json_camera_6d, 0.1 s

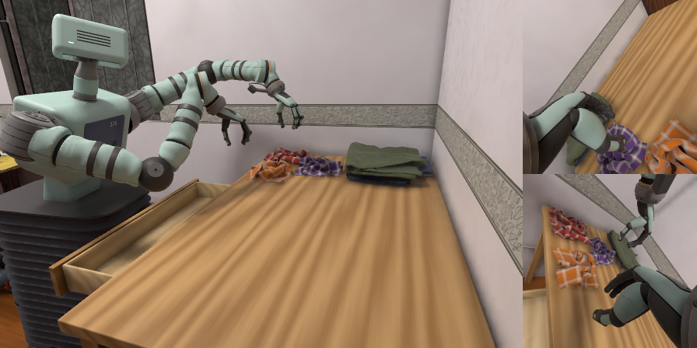R -79 -102 1045, 6 95 31, 96 -13 23, 33, tips 13 17 105, 17 62 105, 3 62 105. L 90 -163 1116, 5 95 31, -80 -14 58, 34, tips 13 -18 104, 17 -63 105, 3 -66 105. Base. Camera 1160, -4 -95 -31
{"right": {"position": [-0.079, -0.102, 1.045], "rotation": [-0.256, -0.288, 0.923, 0.965, -0.133, 0.227], "gripper": 0.033, "thumb": [0.013, 0.017, 0.105], "index": [0.017, 0.062, 0.105], "middle": [0.003, 0.062, 0.105]}, "left": {"position": [0.090, -0.163, 1.116], "rotation": [-0.594, 0.274, -0.756, -0.803, -0.143, 0.579], "gripper": 0.034, "thumb": [0.013, -0.018, 0.104], "index": [0.017, -0.063, 0.105], "middle": [0.003, -0.066, 0.105]}, "base": [0.000, 0.000, 0.000]}

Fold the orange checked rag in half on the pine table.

{"right": {"position": [-0.075, -0.098, 1.058], "rotation": [-0.265, -0.291, 0.919, 0.963, -0.127, 0.238], "gripper": 0.032, "thumb": [0.013, 0.016, 0.105], "index": [0.017, 0.062, 0.105], "middle": [0.003, 0.062, 0.105]}, "left": {"position": [0.075, -0.165, 1.144], "rotation": [-0.642, 0.261, -0.721, -0.765, -0.166, 0.622], "gripper": 0.036, "thumb": [0.013, -0.017, 0.105], "index": [0.017, -0.063, 0.105], "middle": [0.003, -0.064, 0.105]}, "base": [0.000, 0.000, 0.000]}
